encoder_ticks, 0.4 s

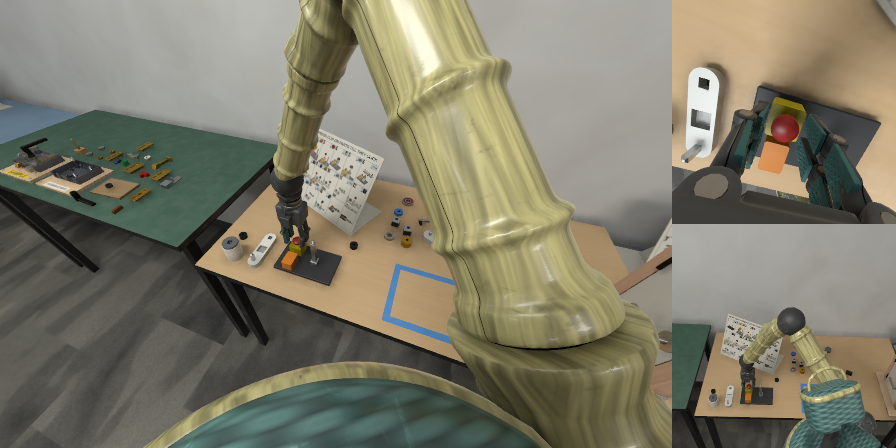R joints 134 -7 14 107 -12 -26 62, 697 -49 81, 0 1 -100, -59 -80 -1, 43. Torso joints 648. Base. Head -16 45. Camera 129 -23 699, 68 -19 -71, -27 -96 0
3567,1972,2209,3267,1910,1748,2752,43,648,0,0,2048,1867,2561

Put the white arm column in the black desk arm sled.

3589,1924,2236,3220,1962,1690,2821,54,647,0,0,2048,1868,2560
